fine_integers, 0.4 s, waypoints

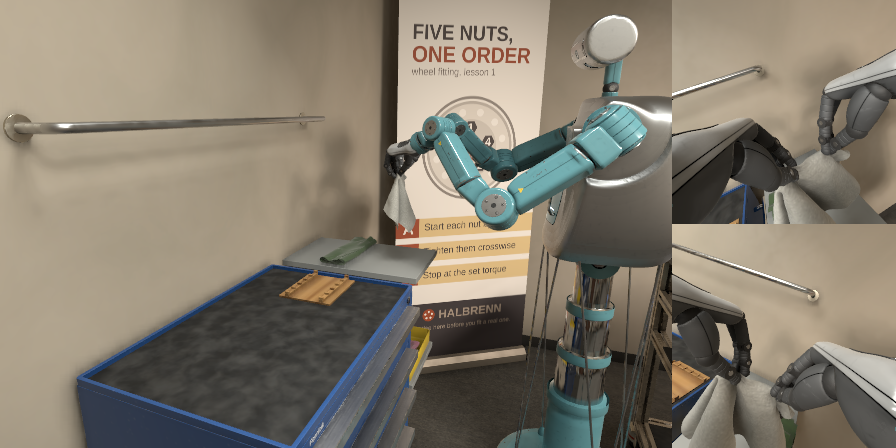R 581 18 1253, 22 42 -88, 97 1 24, 0, tips 11 49 122, 21 47 124, 3 57 127. L 580 89 1253, 22 -42 -88, -97 -1 -24, 0, tips 17 -40 125, 22 -54 126, 4 -52 126. Base. Camera 181 1424 1439, 40 -88 -24, -91 -42 -1
58110,1788,125326,-19978,-21316,-7081,0,1128,4889,12232,2134,4722,12391,317,5688,12714,58008,8934,125291,20126,-21134,7156,0,1691,-4025,12463,2173,-5413,12613,405,-5163,12578,0,0,0

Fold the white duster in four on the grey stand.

58111,1779,125336,-19979,-21315,-7082,0,1643,5596,11968,2026,4439,12242,465,4883,12359,58002,8943,125300,20124,-21136,7154,3129,1470,-2305,12483,2131,-7033,12524,400,-6925,12601,-1,-2,1
